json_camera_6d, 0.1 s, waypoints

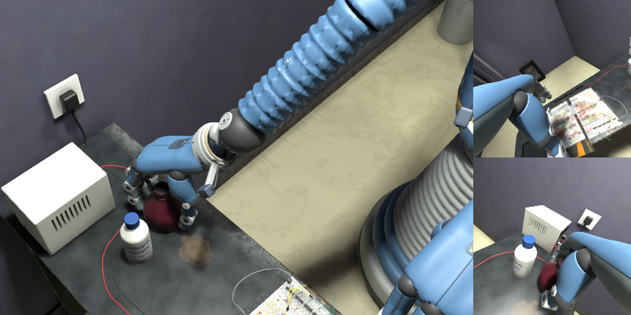R -162 111 1100, -13 72 68, -88 -40 27, 82, tips 27 17 198, 37 124 200, 7 126 200, -22 121 194. L 254 216 735, -4 61 79, 69 -56 47, 154, tips 26 17 196, 37 -167 199, 7 -168 200, -22 -169 194. Camera 982, 4 -61 -79
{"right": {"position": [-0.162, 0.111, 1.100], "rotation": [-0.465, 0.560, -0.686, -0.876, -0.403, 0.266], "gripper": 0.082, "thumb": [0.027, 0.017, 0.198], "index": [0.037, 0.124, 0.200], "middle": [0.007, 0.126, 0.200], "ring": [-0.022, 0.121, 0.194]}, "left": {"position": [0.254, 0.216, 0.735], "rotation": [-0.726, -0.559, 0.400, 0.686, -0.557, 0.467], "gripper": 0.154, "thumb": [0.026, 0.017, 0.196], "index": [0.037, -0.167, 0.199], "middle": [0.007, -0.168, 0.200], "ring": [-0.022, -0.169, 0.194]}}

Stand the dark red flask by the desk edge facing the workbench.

{"right": {"position": [-0.162, 0.111, 1.100], "rotation": [-0.460, 0.568, -0.682, -0.880, -0.394, 0.265], "gripper": 0.065, "thumb": [0.027, 0.031, 0.197], "index": [0.037, 0.119, 0.199], "middle": [0.007, 0.123, 0.199], "ring": [-0.022, 0.121, 0.194]}, "left": {"position": [0.254, 0.216, 0.735], "rotation": [-0.726, -0.560, 0.399, 0.686, -0.556, 0.468], "gripper": 0.154, "thumb": [0.026, 0.017, 0.196], "index": [0.037, -0.167, 0.199], "middle": [0.007, -0.168, 0.200], "ring": [-0.022, -0.169, 0.194]}}
